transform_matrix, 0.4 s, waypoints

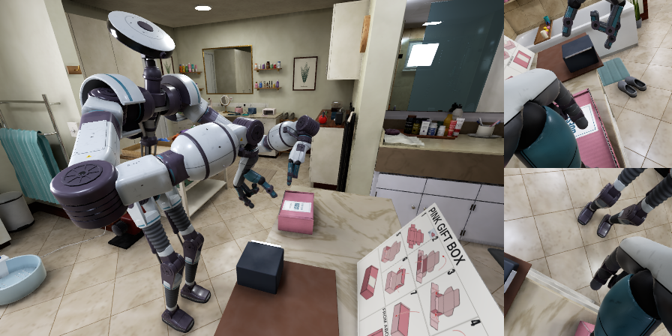R 599 -148 175, 60 5 -80, -80 10 -60, 60, tips 21 3 154, 21 113 154, 9 54 93. L 649 115 151, -19 -3 -98, -14 99 -1, 39, tips 21 -17 153, 21 -99 155, 9 -55 93. Base. Camera 835 -812 585, -34 86 -38, 93 36 -3
right matrix: -0.046 -0.796 0.604 0.599 -0.994 0.098 0.055 -0.148 -0.103 -0.597 -0.795 0.175; gripper: 0.060; thumb: 0.021 0.003 0.154; index: 0.021 0.113 0.154; middle: 0.009 0.054 0.093
left matrix: -0.971 -0.140 -0.192 0.649 -0.136 0.990 -0.034 0.115 0.195 -0.007 -0.981 0.151; gripper: 0.039; thumb: 0.021 -0.017 0.153; index: 0.021 -0.099 0.155; middle: 0.009 -0.055 0.093
base: 0.000 0.000 0.000

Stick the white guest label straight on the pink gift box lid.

right matrix: -0.046 -0.797 0.603 0.598 -0.994 0.098 0.054 -0.148 -0.102 -0.596 -0.796 0.174; index: 0.021 0.113 0.155; middle: 0.009 0.054 0.092
left matrix: -0.970 -0.138 -0.200 0.642 -0.134 0.990 -0.030 0.205 0.202 -0.003 -0.979 0.180; gripper: 0.046; thumb: 0.022 -0.013 0.153; index: 0.022 -0.103 0.155
